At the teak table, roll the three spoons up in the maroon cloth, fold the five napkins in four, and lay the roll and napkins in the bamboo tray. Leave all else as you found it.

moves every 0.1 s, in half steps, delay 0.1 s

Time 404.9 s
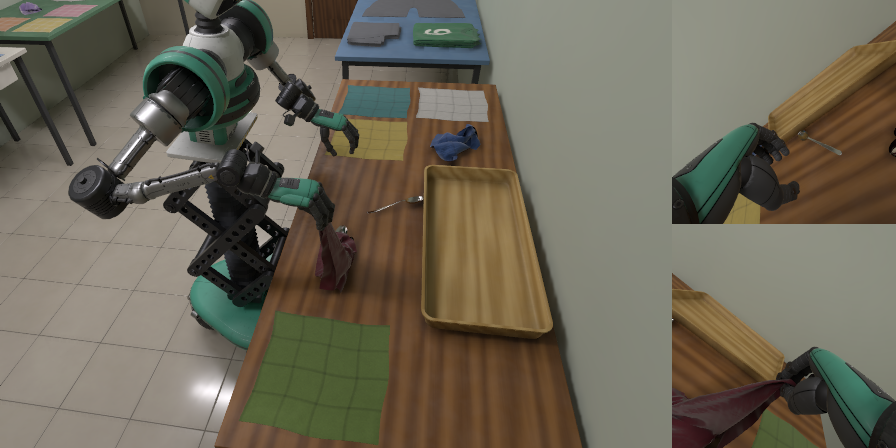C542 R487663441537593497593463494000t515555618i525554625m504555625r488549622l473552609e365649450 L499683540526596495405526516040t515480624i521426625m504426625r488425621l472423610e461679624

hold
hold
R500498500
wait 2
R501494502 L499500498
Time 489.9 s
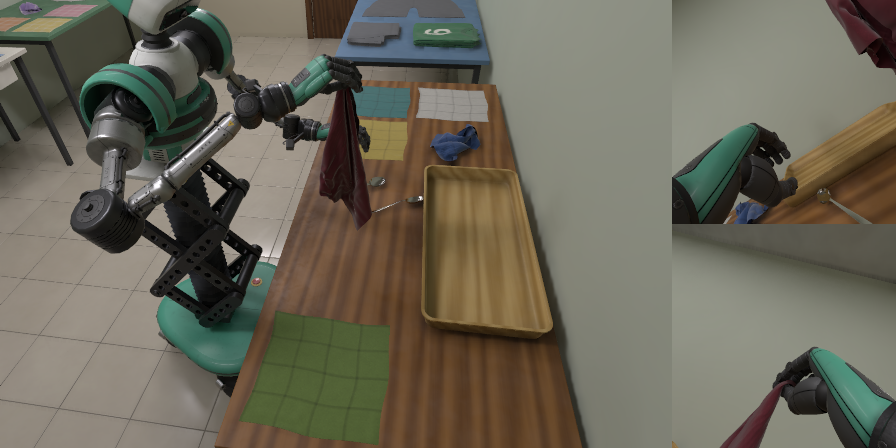C542 R505601472583545532542411516000t515555618i524553625m504555625r488549622l473551609e391634408 L511681534571566474436575516028t515474624i521432625m504432625r487431622l472429609e418677623

L480480483495534507500t500504500i500496500m500496500r500496500l500496500
L480482483497534506500t500501500i500499500m500499500r500499500l500499500
L483482484497532508500t500504500i500496500m500496500r500496500l500496500
L484484483497530506500t500501500i500499500m500499500r499500500l500499500
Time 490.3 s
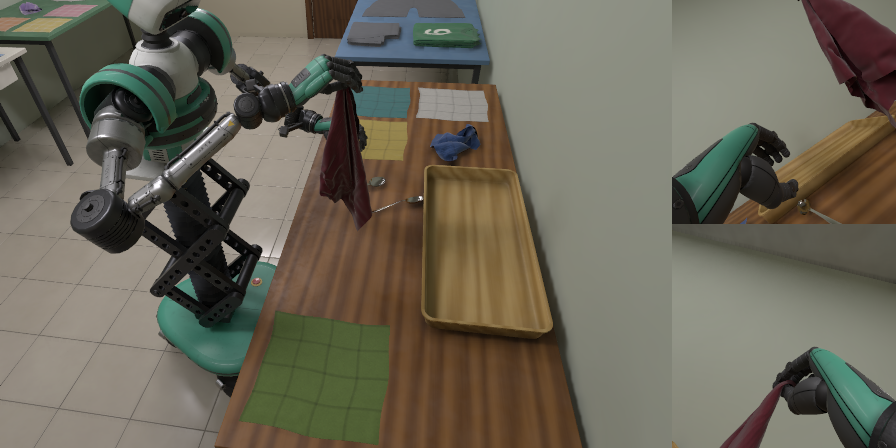C542 R505601472583545532542411516000t515555618i524553625m504555625r488549622l473551609e391634408 L507677530560568457438573529033t515477624i521429625m504429625r488428622l472426609e421670632

L485484485497528506500t500504500i500496500m500496500r500496500l500496500
L486486487497526506500t500501500i500500501m500499500r500499500l500499500
L486486487497524506500t500504500i500496500m500496500r500496500l500496500
L489488488497520504500t500501500i499500500m501500500r500500499l501500500
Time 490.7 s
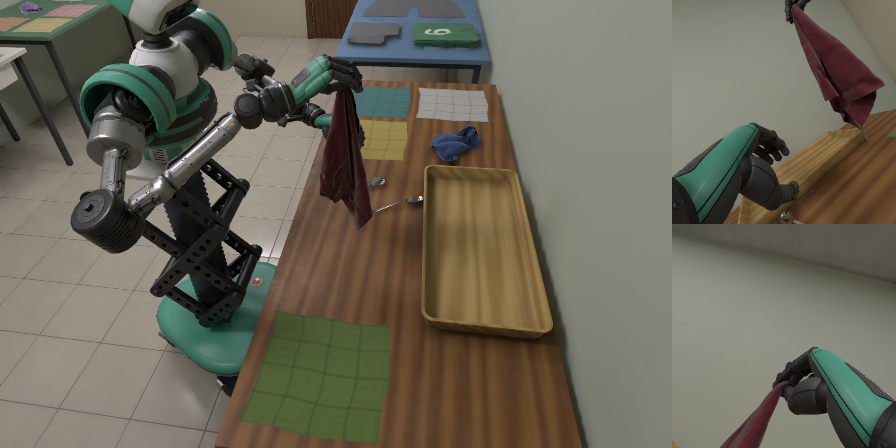C542 R505601472583545532543411516000t515555618i524553625m504555625r488549622l473551609e391634408 L503674526547569445441571539039t515480624i521426626m504426625r488425622l472423609e426662637

L490492489497518504500t500504500i500496500m500496500r500496500l500496500
L492492493499514503500t500501500i500499500m500501500r501500500l500501500
L495494496499510503500t500504500i500496500m500496500r500496500l500496500
L496496497499506503500m500497500
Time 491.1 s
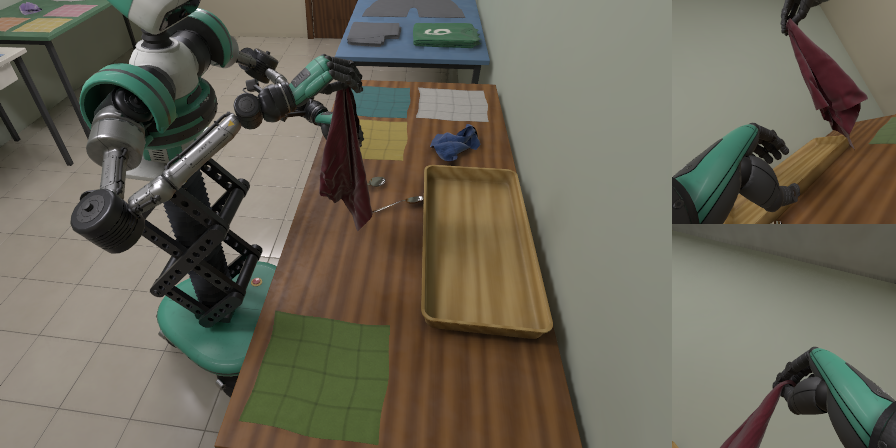C542 R505601472583545532543411516000t515555618i524553625m504555625r488549622l473551609e391634408 L501673524539570440444570544044t515483624i521423626m504424625r488423622l472421609e430657639

hold
L497498499500502500500
hold
hold
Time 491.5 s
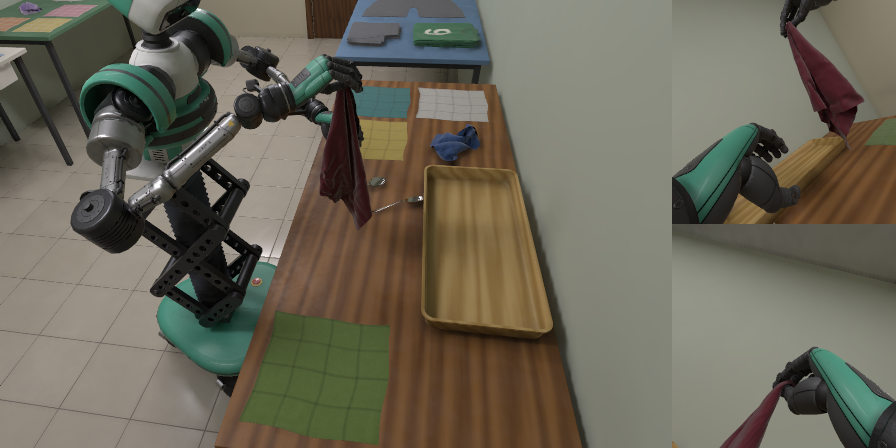C542 R505601472583545532543411516000t515555618i524553625m504555625r488549622l473551609e391634408 L501672524537570439444570545050t514485624i521421625m504420625r487420621l473418609e431655640

L500500500
L500500500498500501500
L499500498496498502500m500501500
L498498496495496503500
L495496496493494504500
L495494496491492505500
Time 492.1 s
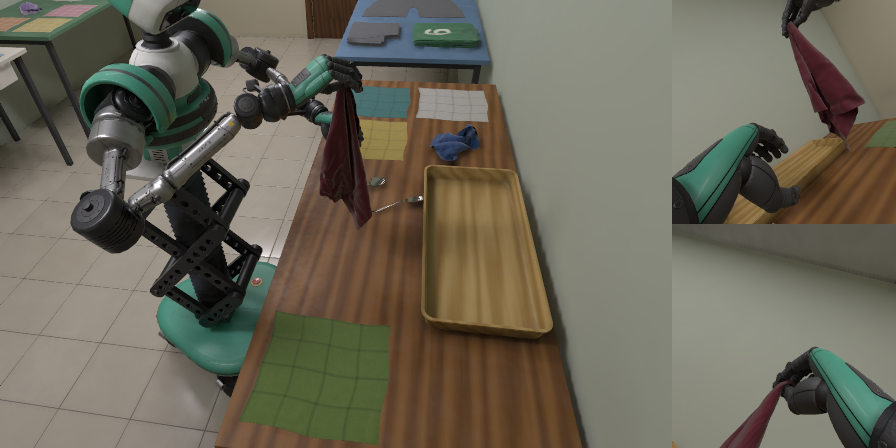C542 R505601472583546532543411516000t515555618i524553625m504555625r488549622l473551609e391634408 L500672523537569438443570543050t514485624i521421625m504421625r487420621l473418609e430657639

L495496494488490506500t501499500i500501500r500501500l500501500
L494494492484488508500e477534483
L492494493482486509500
L491492491481486507500t500499500m500501500
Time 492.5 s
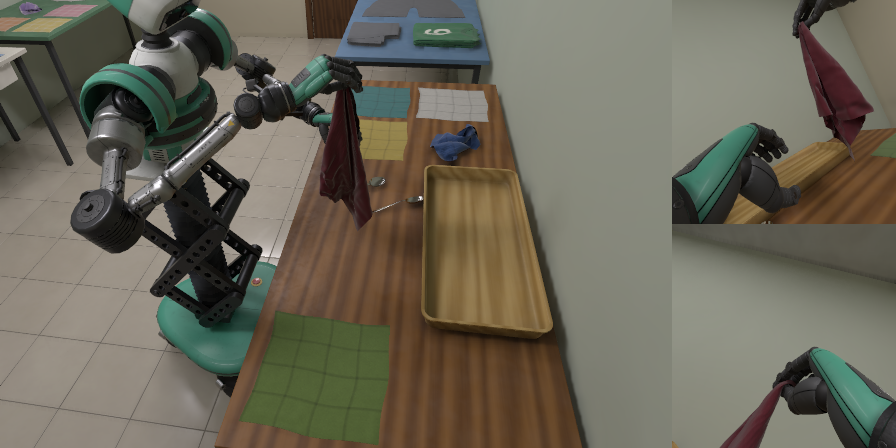C542 R505601472583546532543411516000t515555618i524553625m504555625r488549622l473551609e391634408 L499671522538565435438570534049t515485624i521421625m504421625r487421621l473419609e426662637

L490494489480484508500l500501500
L492492489479482511500
L490492489477482512500i500501500r500501500
L489492488475482513500
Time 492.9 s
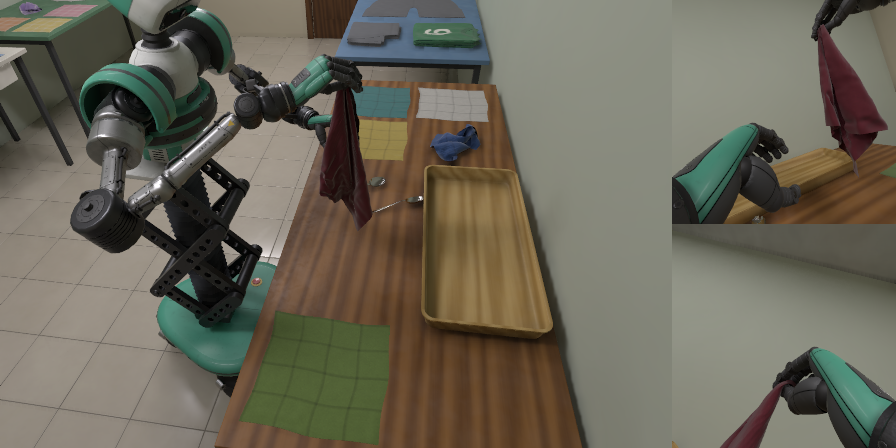C542 R505601472583546532543411516000t515555618i524553625m504555625r488549622l473551609e391634408 L498669520542558430430570517048t515484624i521422625m504422625r487421621l473420609e419672631

L488492486474480511500
L488490486472478512500t500499500
L488490486473478514500t500499500r500501500l500501500e441544430
L487490484473478514500m500501500e441536427
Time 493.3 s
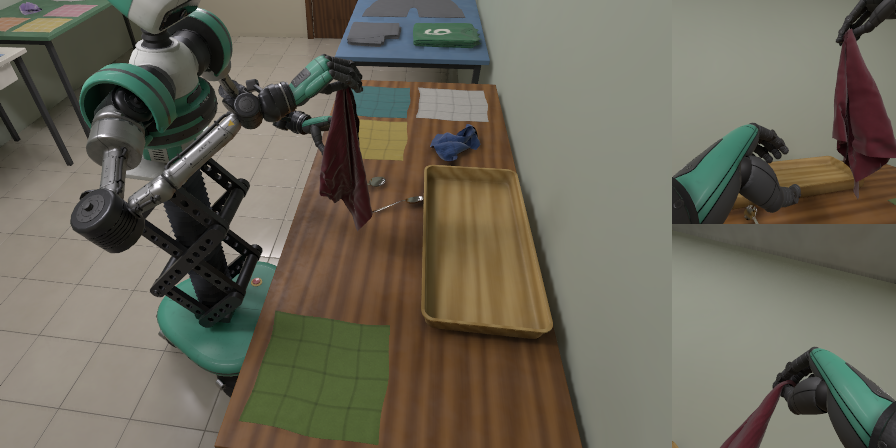C542 R505601472583546532543411516000t515555618i524553625m504555625r488549622l473551609e391634408 L496667517547549427424564495047t515484624i521423626m504422625r487422621l473420609e408682619

L487490484473478514500
L487490484471478513500i500501500
L485490485471478513500e441516422
L485490485472480515500t500499500e458508436
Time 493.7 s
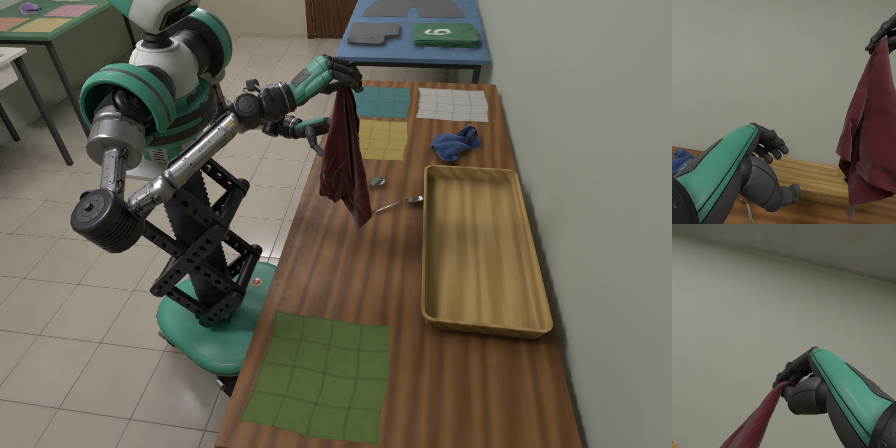C542 R505601472583546532543411516000t515555618i524553625m504555625r488549622l473551609e391634408 L494665514554540425420553471046t515483624i521423626m504423625r488423621l473421609e395688603

L488490486473480514500t499500500r500501500l500501500e470504448
L490488485473480514500t500499500m500501500e479502450
L488490486475480513500e489502463
L493492490483488507500e522502500
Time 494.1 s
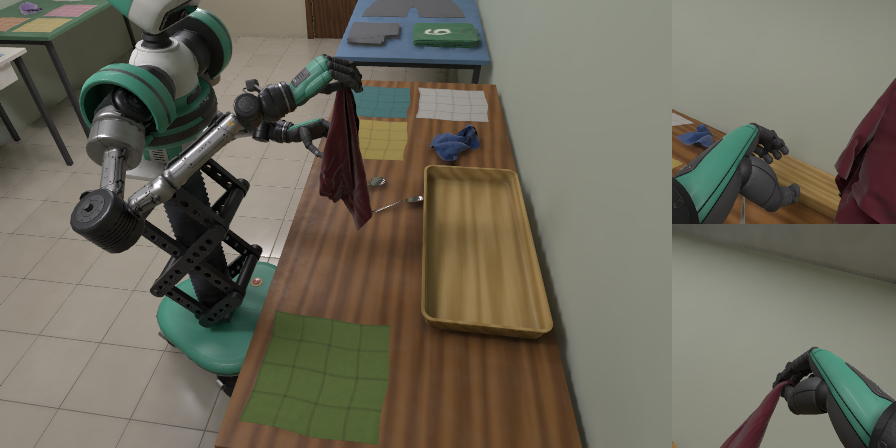C542 R505601472583545532543411516000t515555618i524553625m504555625r488549622l473551609e391634408 L492662511561531427422538451045t515483624i521423626m504423625r488423621l473421609e388690592

Le557502536
L500500500500500500500e579498556
L501500502e584492558
Le584484553
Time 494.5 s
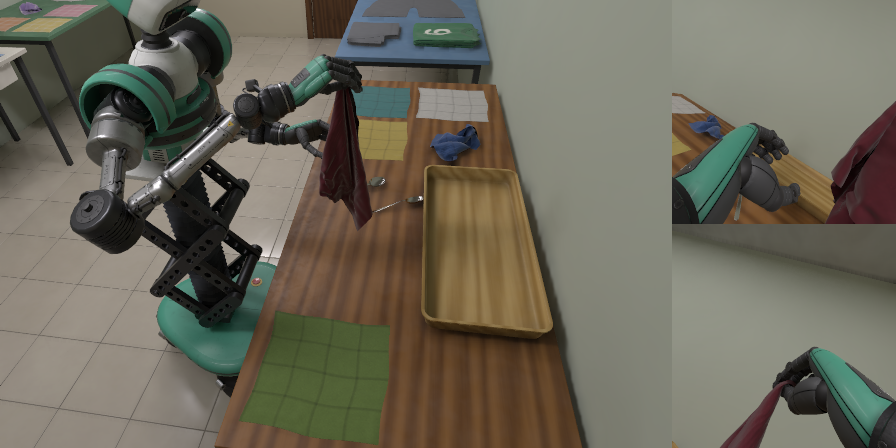C542 R505601472583545532542411516000t515555618i524553625m504555625r488549622l473551609e391634408 L491661510564527428423532444044t515483624i521423626m504424625r488424621l472422609e397690596

Le584478549
L498498496496498502500i500501500e568480530
L495496494488490506500e530496493
L492492489481486510500
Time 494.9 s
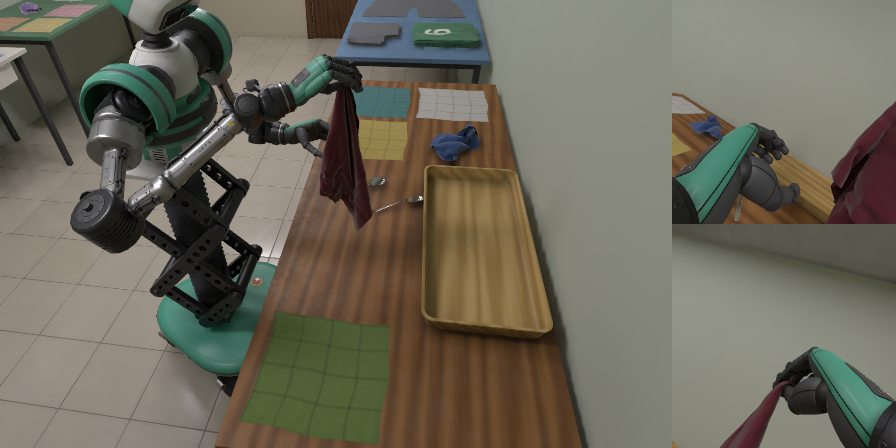C542 R505601472583546532543411516000t515555618i524553625m504555625r488549622l473551609e391634408 L491661510564527428424531443044t515483624i521424626m504424625r488424621l472422609e412686605

L488492486479484511500
L489490488481484510500t500499500m500501500r500501500l500501500
L490492489481484510500
L493492490482486509500t500498500i500501500
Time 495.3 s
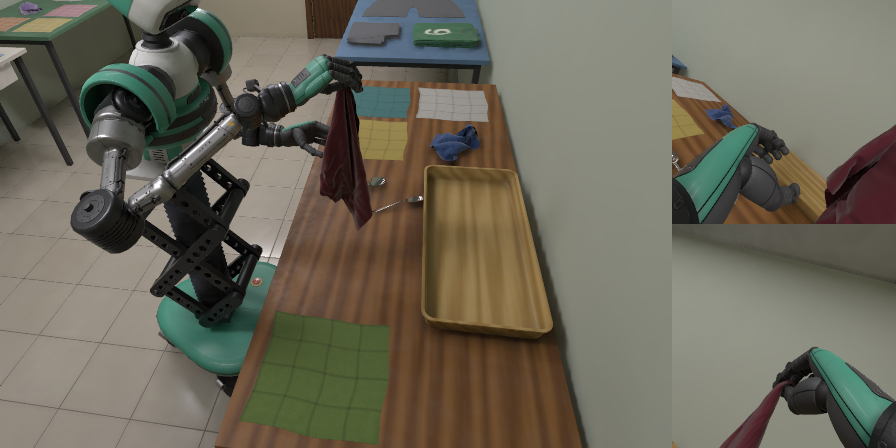C542 R505601472583545532542411516000t515555618i524553625m504555625r488549622l473551609e391634408 L489660508570522432429517432043t515482624i521424626m504424625r488424621l472422609e410688596

L493494490484488508500t500499500
L494494492486490507500
L495496494489492506500
L496496493493494504500r500501500l500501500
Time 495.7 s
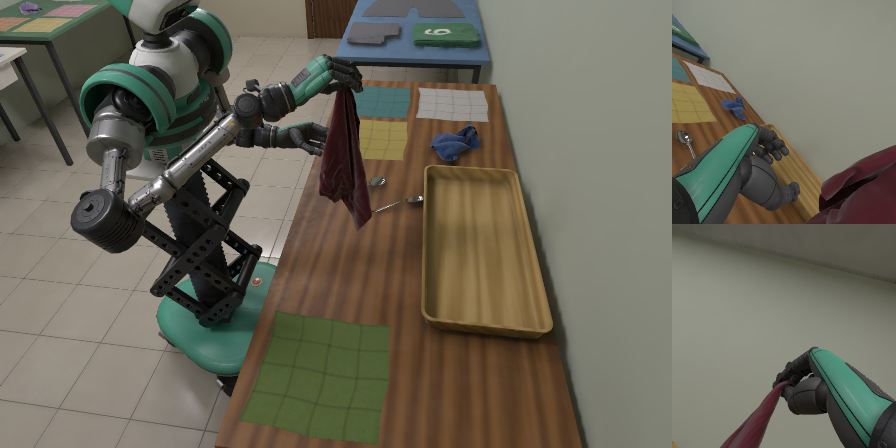C542 R505601472583546532543411516000t515555618i524553625m504555625r488549622l473551609e391634408 L488658506574519436434505425041t515481624i521425626m504425625r488424621l472422609e407690588

L498498496495496503500
L499498498496496502500
hold
hold
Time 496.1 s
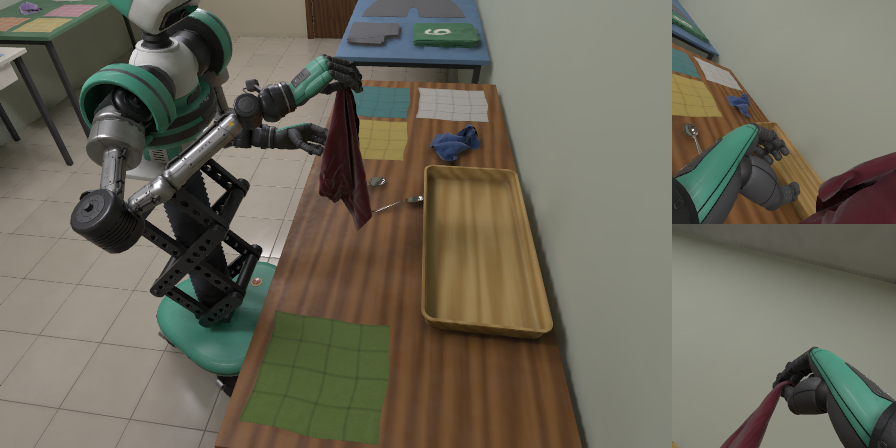C542 R505601472583545532543411516000t515555618i524553625m504555625r488549622l473551609e391634408 L487658506576518438437500422041t515481624i521425626m504425625r488425621l472423609e406690585

hold
L502498495t500499500i500501500m500501500
L502496487t499500500m499500500r500501500l500501500
L506494477500498500500t500495500i500503500m500501500
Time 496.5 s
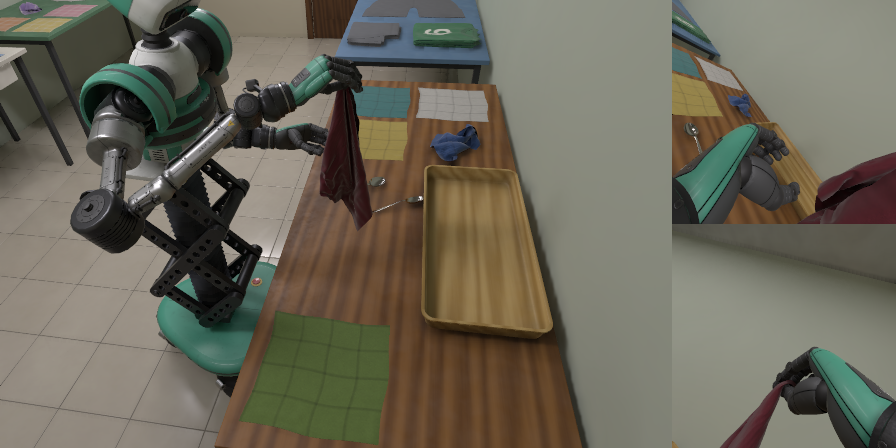C542 R505601472583545532543411516000t515555618i524553625m504555625r488549622l473551609e391634408 L488658505577518438437500422041t515481624i521426626m504425625r488425621l472423609e406690584

L507492467500496500500t500499500i500501500m500501500e518494466
L508490460500496500500t501496500i500503500m500502500e532490463
L512490458500496500500t500501500i501500500l500501500e547486464
L514492457500496500500e552484466
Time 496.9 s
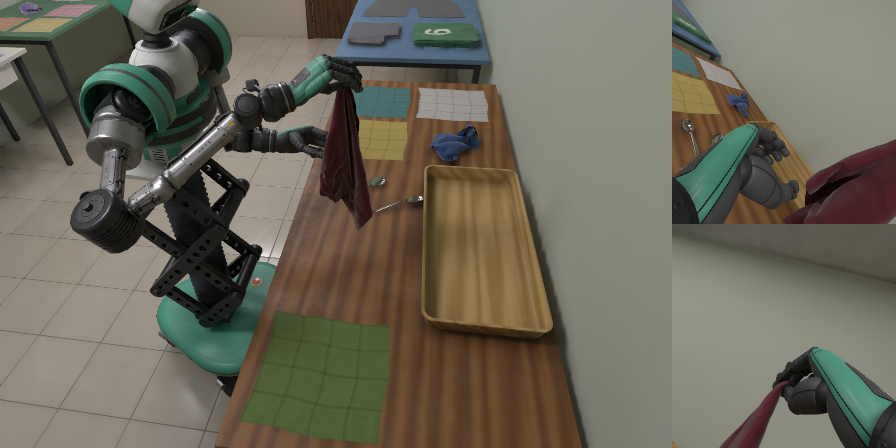C542 R505601472583545532542411516000t515555618i524553625m504555625r488549622l473551609e391634408 L489656498578517440439500421036t515478624i521428625m504427625r488426621l472424609e410688578

L514492459t500501500r500501500e553480468
L515494463500498500500e550478474
L514494470e546478480
L515496476e538482487
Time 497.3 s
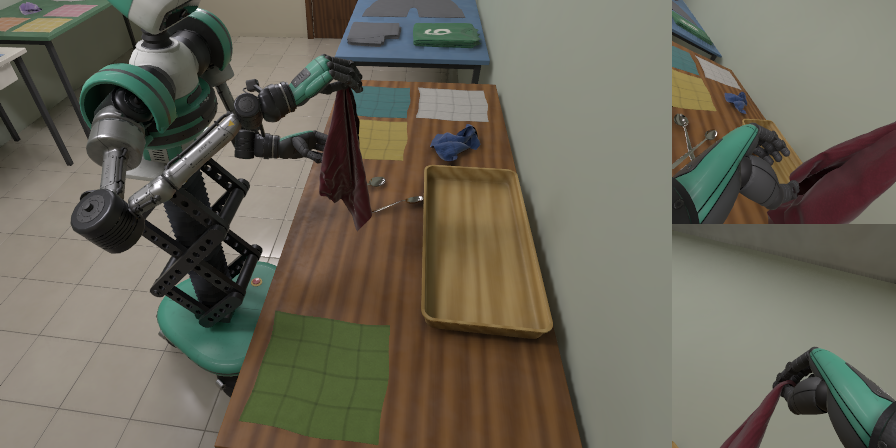C542 R505601472583546532543411516000t515555618i524553625m504555625r488549622l473551609e391634408 L492655490579517442441500419037t515479624i521427626m504427625r488427621l472425609e420685572

L516500483e531484490
L518502484e527486491
L519502485e526486493
L519504485e526486493
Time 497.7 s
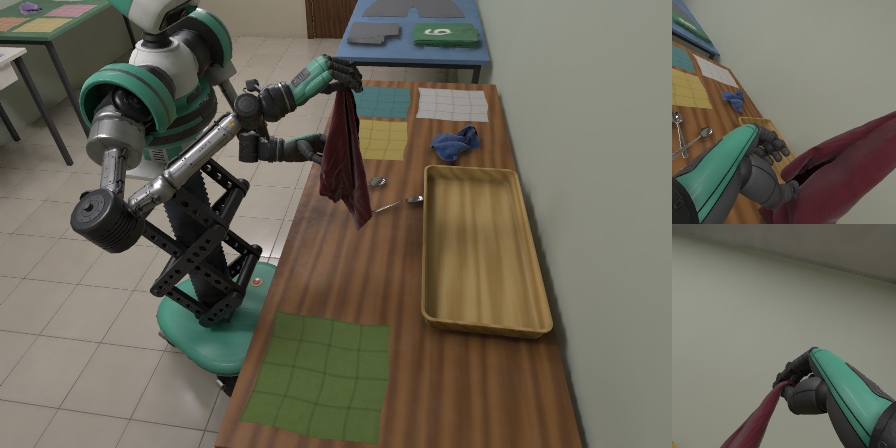C542 R505601472583545532542411516000t515555618i524553625m504555625r488549622l473551609e391634408 L496655486580517442441500419037t515479624i521427626m504427625r488427621l472425609e427681569

L520504487e524486494
L519504488e522486495
L515504490e521486498
L511502494e520488499
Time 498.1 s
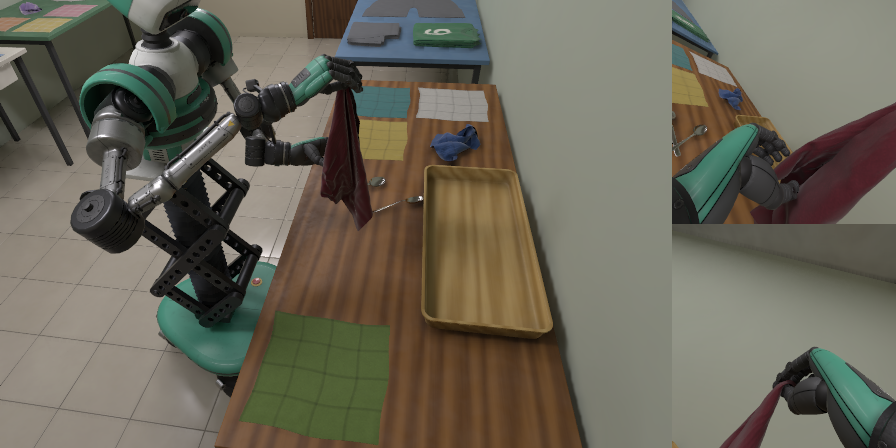C542 R505601472583545532543411516000t515555618i524553625m504555625r488549622l473551609e391634408 L500656484579517442441500419037t515479624i521427626m504427625r488427621l472425609e432679568

L507502496e519490501
Le512494501
hold
hold
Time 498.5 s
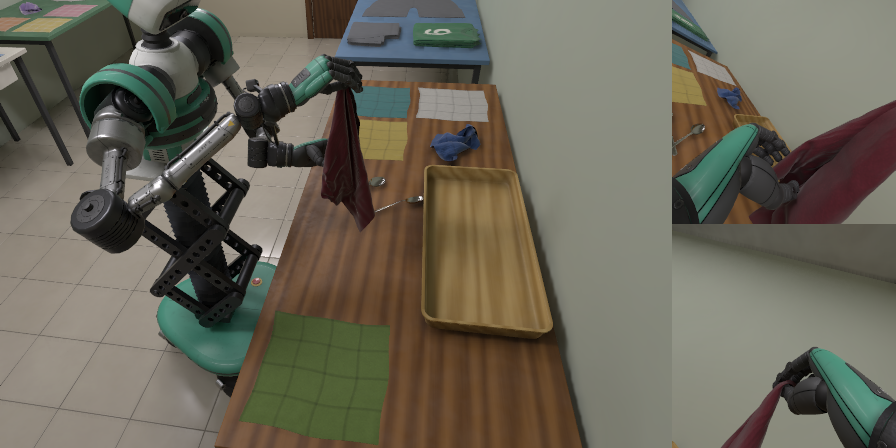C542 R505601472583546532543411516000t515555618i524553625m504555625r488549622l473551609e391634408 L501656483579517442441500419037t515479624i521427626m504427625r488427621l472425609e435677568

hold
hold
hold
hold
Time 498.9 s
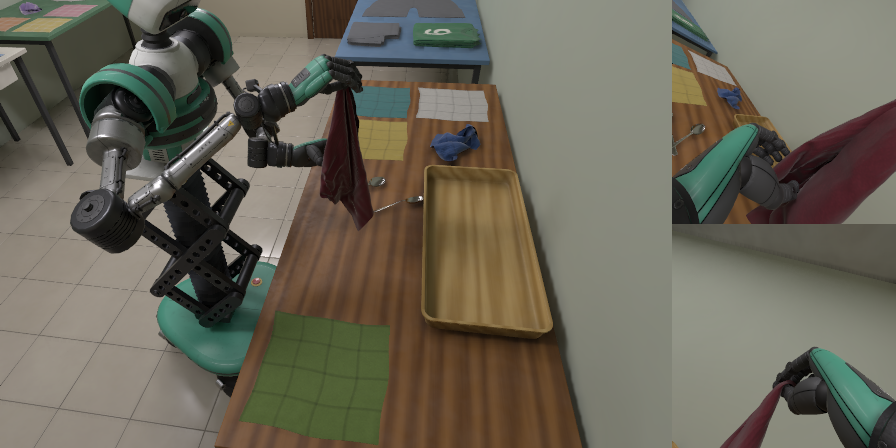C542 R505601472583545532542411516000t515555618i524553625m504555625r488549622l473551609e391634408 L501656483579517442441500419037t515479624i521427626m504427625r488427621l472425609e435676568

hold
hold
hold
hold
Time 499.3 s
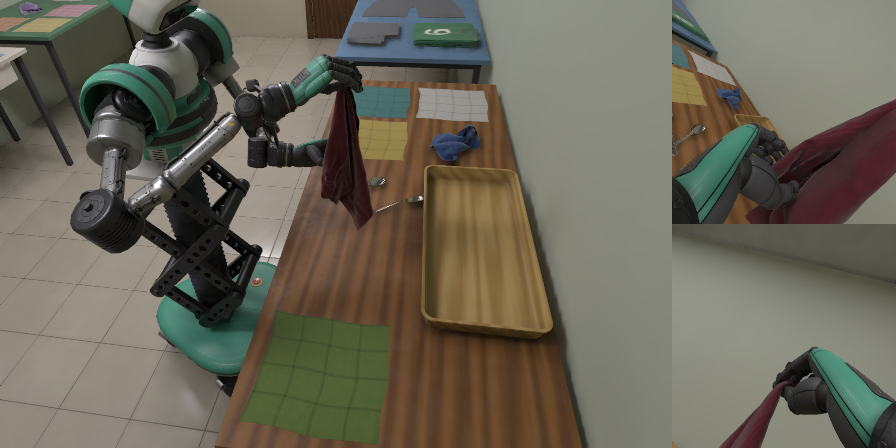C542 R505601472583545532543411516000t515555618i524553625m504555625r488549622l473551609e391634408 L501656483579517442441500419037t515479624i521427626m504427625r488427621l472425609e435677568

hold
hold
hold
hold
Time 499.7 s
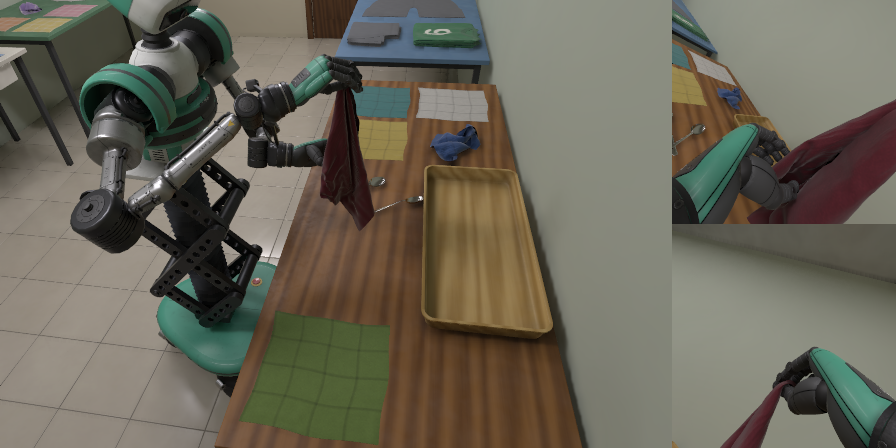C542 R505601472583546532543411516000t515555618i524553625m504555625r488549622l473551609e391634408 L501656483579517442441500419037t515479624i521427626m504427625r488427621l472425609e435677568

hold
hold
hold
hold
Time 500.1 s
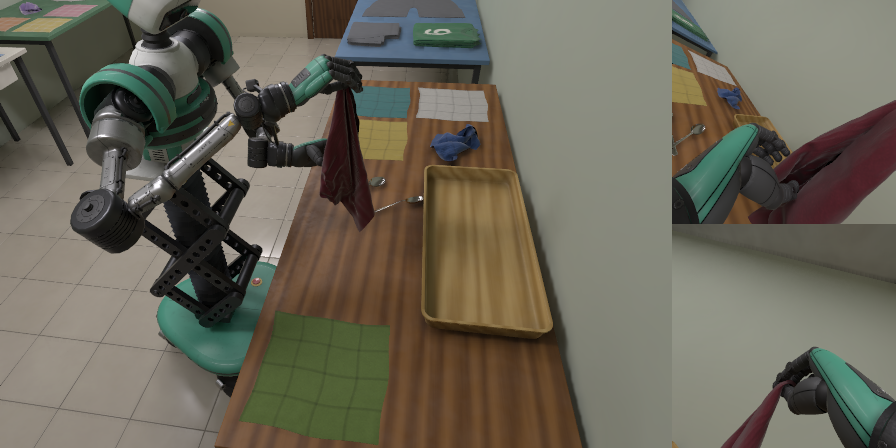C542 R505601472583545532543411516000t515555618i524553625m504555625r488549622l473551609e391634408 L501656483579517442441500419037t515479624i521427626m504427625r488427621l472425609e435677568

hold
hold
hold
hold
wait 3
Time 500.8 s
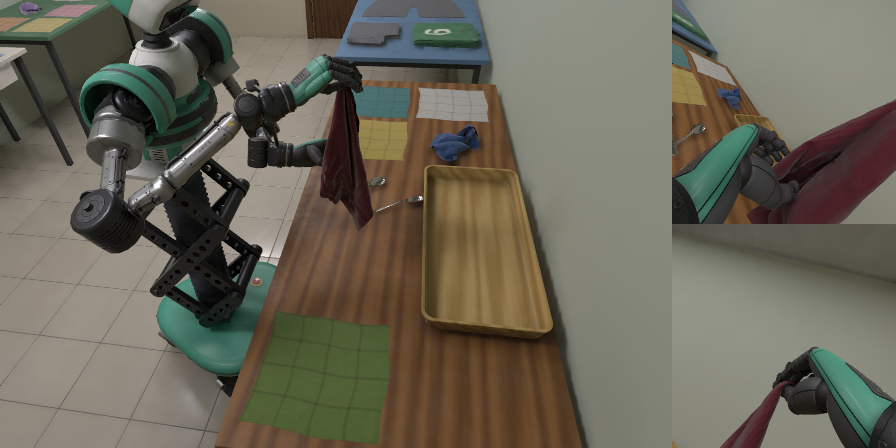C542 R505601472583545532543411516000t515555618i524553625m504555625r488549622l473551609e391634408 L501656483579517442441500419037t515479624i521427626m504427625r488427621l472425609e435677568

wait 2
Lt500498500i500503500m500502500r500502500l500502500
Lt500495500i500506500m500505500r500504500l500505500
Lm500505500r500504500l500505500
Lt500496500m500504500r500504500l500504500
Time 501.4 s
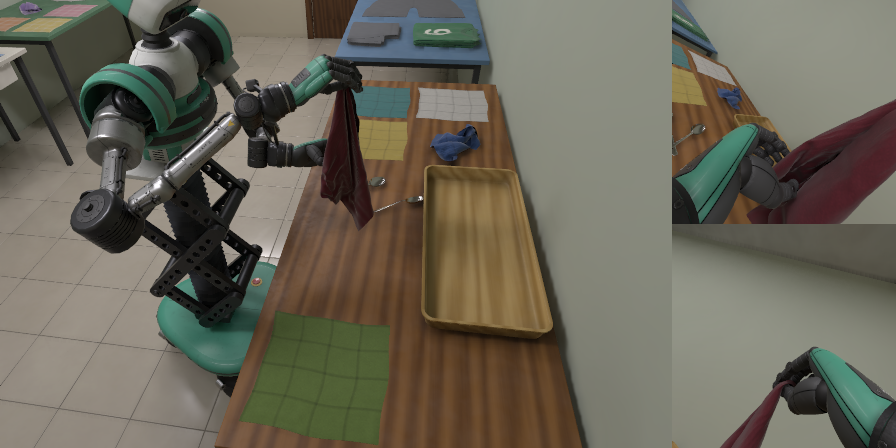C542 R505601472583545532543411516000t515555618i524553625m504555625r488549622l473551609e391634408 L501656483579517442441500419030t515476624i521431626m504431625r488430621l472428609e435677568

Lt501489498i499506499m500503499r500507500l500507500
Lt502478494i499512497m500506498r500507500
Lt503472489i499516495m500508497r500506500l500506500
Lt502475489i500514495m500508498r500504500l500504500
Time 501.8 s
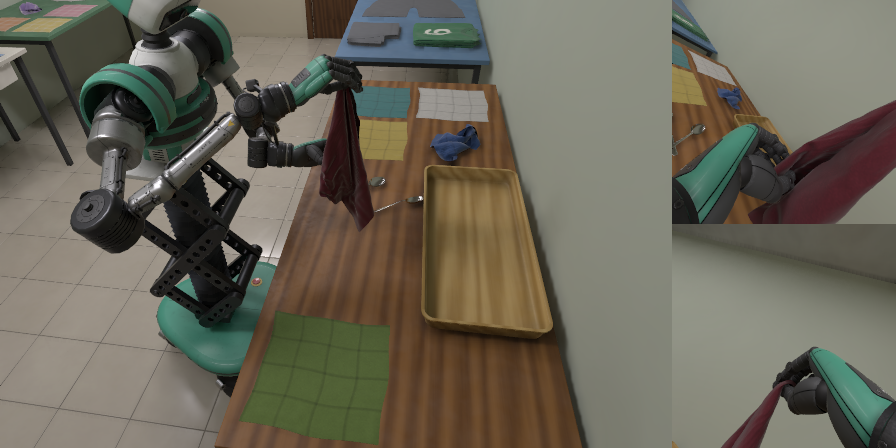C542 R505601472583545532543411516000t515555618i524553625m504555625r488549622l473551609e391634408 L501656483579517442441500419007t516460621i521441624m504436624r488437621l472435609e435677568

Li500511496m501507498r500504500l500504500
hold
Lt502485493i499513495m500504499r500503500l501503500
Lt502484493i499514495m500504500r500503500l500503500
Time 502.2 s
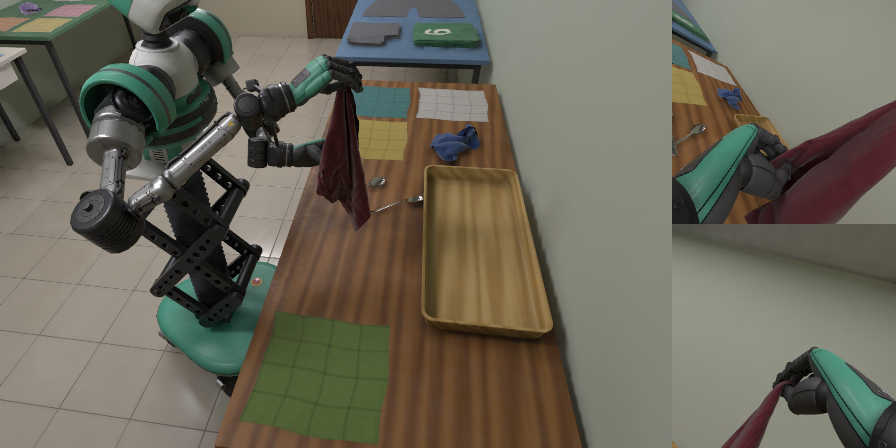C542 R505601472583545532543411516000t515555618i524553625m504555625r488549622l473551609e391634408 L501656483579517442441500419000t517453619i522442624m505443622r488441621l472439609e435677568

Li499515495r500503500
Lt502484492i498516494m500505499r500503500l500503500
Lt502482491i498517494m500506498r500503500l500503500
Li498518493
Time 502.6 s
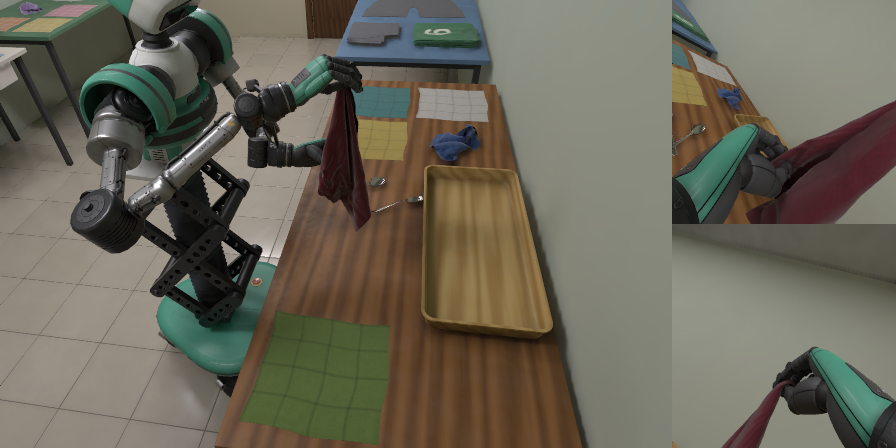C542 R505601472583545532543411516000t515555618i524553625m504555625r488549622l473551609e391634408 L501656483579517442441500419000t516453619i521442625m504444623r488445621l472443609e435677568

Lr500502500
Lt503481490i499519493m501506498r500502500l500502500
Lt503480490
hold
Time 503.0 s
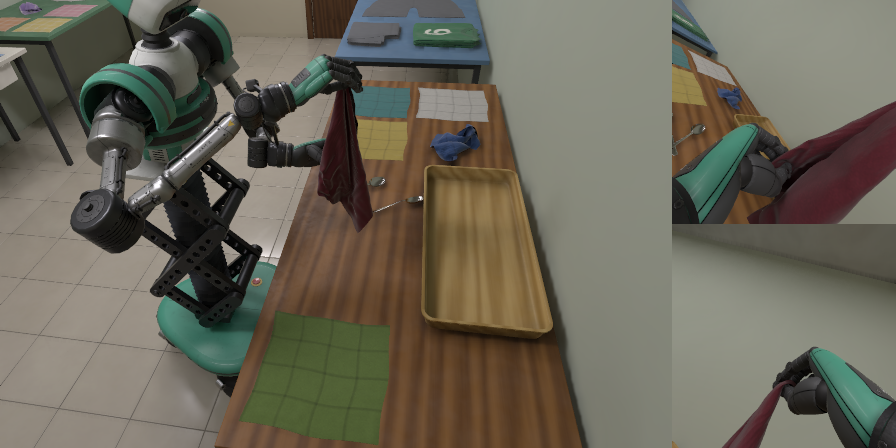C542 R505601472583545532543411516000t515555618i524553625m504555625r488549622l473551609e391634408 L501656483579517442441500419000t516453620i523443625m504445624r488447621l472445609e435677568

Li496518492m500507497r500501500l501501500
Lt502480489r500502500l500501500
Lm500508497
Lt505478488i499521491m500509496l500501500
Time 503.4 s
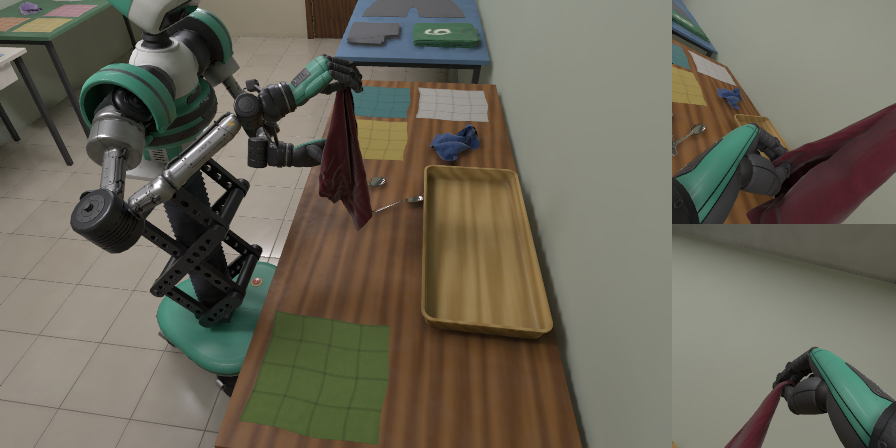C542 R505601472583545532543411516000t515555618i524553625m504555625r488549622l473551609e391634408 L501656483579517442441500419000t514452620i520443626m504444625r488449622l472447609e435677568

R499500498 L500498504503500501500t506476486i500522490e508496503
R498502496 L501496506505500502500t506475486i500523490m501510495e516492505
R497504495500502500500 L502492512508500503500l500501500e521488509
R498506492 L501488515512500505500m501511495e522488511
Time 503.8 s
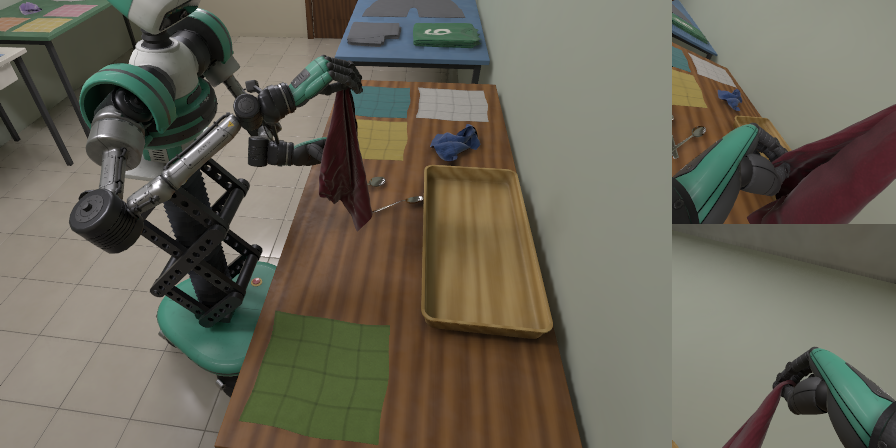C542 R505601471583545532543411516000t515555618i524553625m504555625r488549622l473551609e391634408 L501656484579519442441502419000t514452620i520443626m504444625r488450621l472448609e437676569

R496508488499504503500 L502484521517500507500t505474485r500501500e520488512
R495510487499504503500 L506484524522500507500i498523489
R494512485497506504500 L508482528524500508500l500501500
R495514482499506503500 L507480530526500507500i498524489
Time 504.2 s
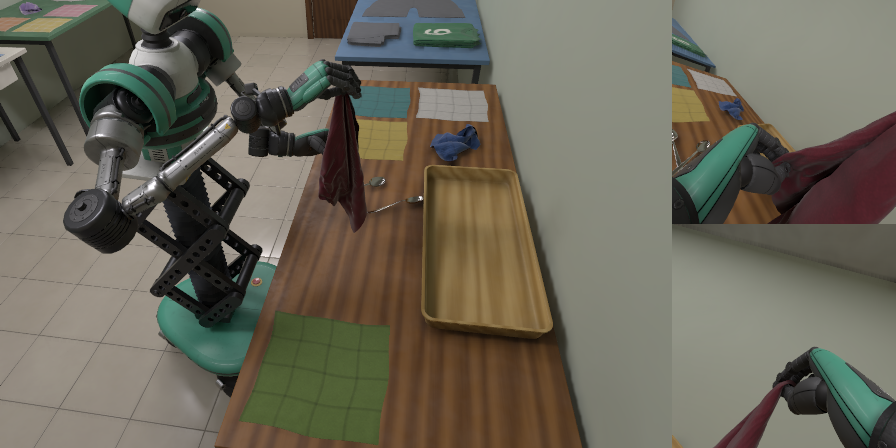C542 R504603469583547529544412515000t515555618i524553625m504555625r488549622l473551609e388634407 L502654488578530445441509420000t515451620i522444626m503445625r488451621l472448609e440674572

R494514480500506504500 L507478530528500506500m502511495
R494516480498506505500 L508478532529500508500
R494516480498506505500 L507478530529500508500r500501500e510494506
R494518480497506504500 L507478530531500507500e513492507
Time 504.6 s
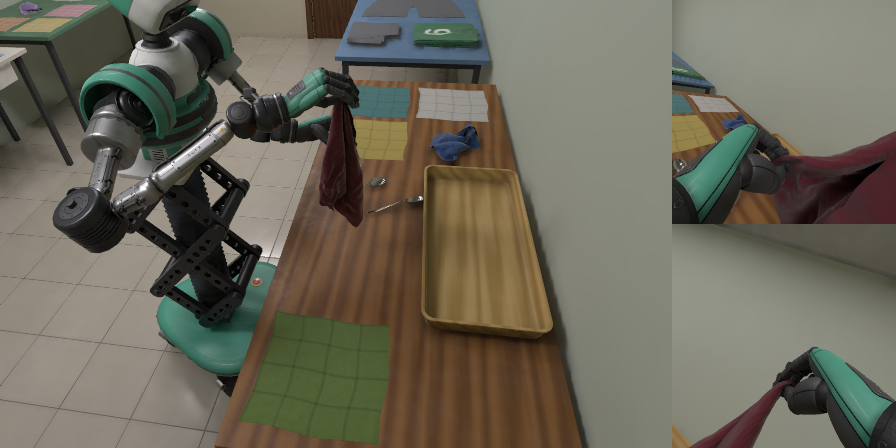C542 R503606465583549525547413514000t515555618i524553625m504555625r488549622l473551609e385632407 L503650495576544452440521423000t515451620i521443626m505444626r488451621l472449609e444672574

R495516482499508503500 L506480529530500505500t505474485m500512494e516488510
R496516484499508503500e483490498 L507480526529502503500
R495516487500506504500e486488498 L505482522526502502500
R494516488498506505500 L503484519525502500500l500501500
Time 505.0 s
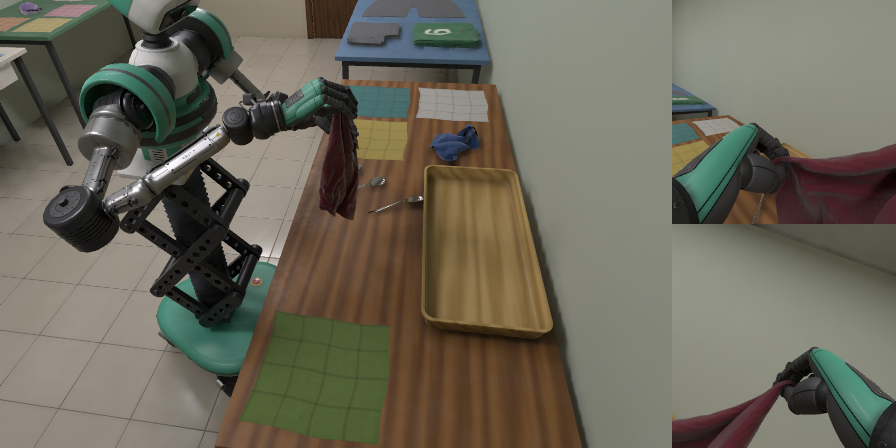C542 R502610461583551521550414513000t515555618i524553625m504555625r488549622l473551609e381631406 L504647500574555462438534429000t514451620i521443626m504444626r488452621l472449609e447669576

R494518488498506505500 L501482515523502497500
R494518488499508503500 L502482512524504494500
R494520489500508504500 L501484511524508494500
R495522491500508504500 L504484512524512494500
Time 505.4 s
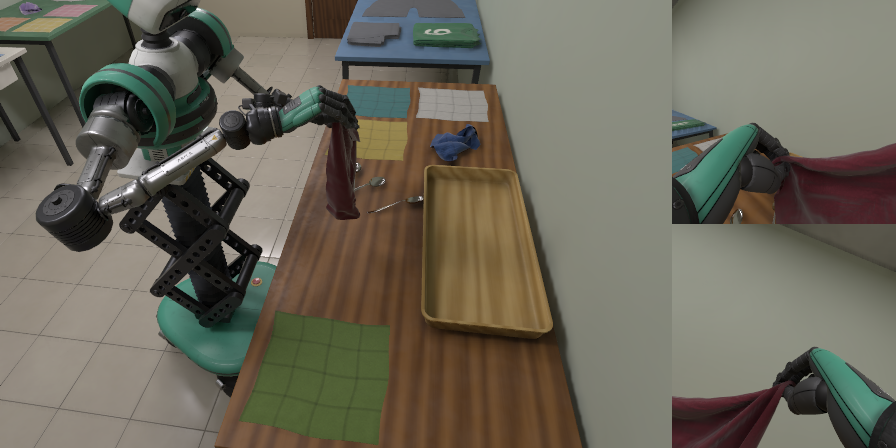C542 R501613458583554517553416511000t515555618i524553625m504555625r488549622l473551609e378630406 L505643504575559470437547438000t514451620i521443626m504444626r488452621l472450609e450667578

R495522491498508505500 L502484512524514494500
R493526490498508505500 L502482512526514493500
R493526490498510505500 L501482511528516492500e520480535
R493526490500510504500 L503482510528518492500e520478539
